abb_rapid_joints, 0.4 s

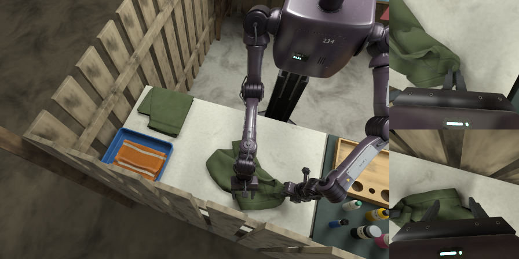R joints 25 -9 -7 68 4 -72 -14, 643 -88 105, 35 13 -93, 34 -94 0, 71. L joints 56 20 -70 51 -67 -11 -71, 558 91 56, 0 -31 -95, 0 95 -31, 6. Torso joints 854. Base. Camera 885 -120 1211, -39 -24 -89, -35 93 -9
T_ROB_R: MoveAbsJ [24.8,-9.2,-7.1,68.2,3.7,-72.3,-14.4], vmax, fine, tool0;
T_ROB_R: g_MoveTo 70.9;
T_ROB_L: MoveAbsJ [56.1,19.9,-69.5,50.9,-67.5,-11.5,-71.4], vmax, fine, tool0;
T_ROB_L: g_MoveTo 6.4;
Set_torso [854.2];
Set_base [0.0,0.0,0.0];

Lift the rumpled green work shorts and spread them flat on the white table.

T_ROB_R: MoveAbsJ [29.7,-9.7,-4.9,58.0,-0.6,-69.5,-17.5], vmax, fine, tool0;
T_ROB_R: g_MoveTo 57.9;
T_ROB_L: MoveAbsJ [56.2,19.9,-69.6,50.9,-67.5,-11.5,-71.3], vmax, fine, tool0;
T_ROB_L: g_MoveTo 6.5;
Set_base [0.0,-0.2,0.0];
